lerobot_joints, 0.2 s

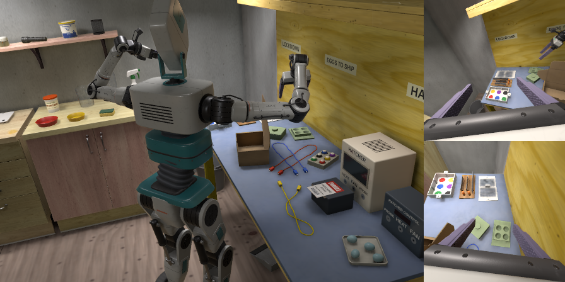R joints 74 44 -46 76 -103 82 -12, 658 -268 250, 48 36 -80, 59 -81 -1, 108. L joints 49 82 21 136 -80 90 29, 367 293 486, 87 -27 -42, -34 -93 -12, 128. Torso joints 393. Base. Camera -1016 -957 859, 73 54 -43, 55 -83 -9
{"right_j1.pos": 73.7, "right_j2.pos": 43.7, "right_j3.pos": -45.9, "right_j4.pos": 76.2, "right_j5.pos": -103.0, "right_j6.pos": 82.0, "right_j7.pos": -11.8, "right_grip.pos": 84, "left_j1.pos": 49.4, "left_j2.pos": 81.5, "left_j3.pos": 21.1, "left_j4.pos": 135.9, "left_j5.pos": -80.0, "left_j6.pos": 89.6, "left_j7.pos": 29.3, "left_grip.pos": 100, "t1.pos": 392.9, "forward.pos": 0.0, "left.pos": 0.0, "turn_left.pos": 0.0}

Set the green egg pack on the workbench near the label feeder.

{"right_j1.pos": 69.8, "right_j2.pos": 42.4, "right_j3.pos": -46.7, "right_j4.pos": 71.1, "right_j5.pos": -104.1, "right_j6.pos": 75.7, "right_j7.pos": -17.0, "right_grip.pos": 84, "left_j1.pos": 49.4, "left_j2.pos": 81.5, "left_j3.pos": 21.1, "left_j4.pos": 135.9, "left_j5.pos": -80.0, "left_j6.pos": 89.7, "left_j7.pos": 29.3, "left_grip.pos": 100, "t1.pos": 392.9, "forward.pos": -0.1, "left.pos": 0.1, "turn_left.pos": 0.0}
